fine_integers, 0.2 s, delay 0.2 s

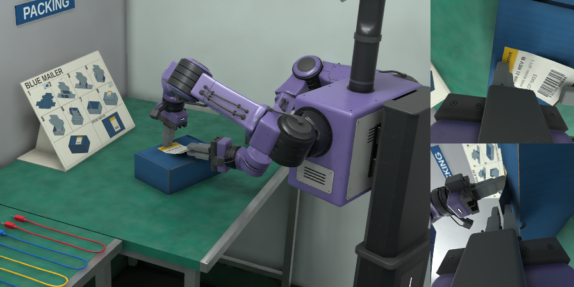R 520 121 107, 95 30 -7, -7 0 -100, 10. L 626 126 96, 17 0 -98, -98 0 -17, 0. Base. Camera -782 1396 929, 63 -66 -40, -71 -70 4
52000,12060,10676,-13811,10316,-9424,1021,62623,12602,9646,-21350,21245,-1881,0,0,0,0

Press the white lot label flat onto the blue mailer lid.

52207,12010,10579,-13818,10326,-9418,1021,62648,12612,9188,-21358,21277,-1849,0,-2,0,2
